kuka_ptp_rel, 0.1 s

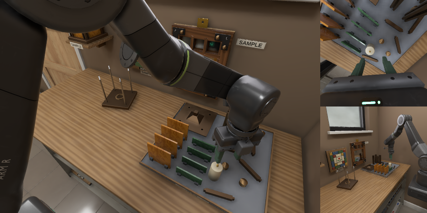R joints 29 49 72 0 59 -69, 528 -340 151, 0 0 -100, 64 -77 0, 52. Torso joints 521. Base. Camera 196 -311 596, 64 39 -66, 50 -87 -3

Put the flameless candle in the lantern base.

PTP_REL {A1 -0.50, A2 0.60, A3 0.99, A4 0.01, A5 -1.58, A6 0.49}
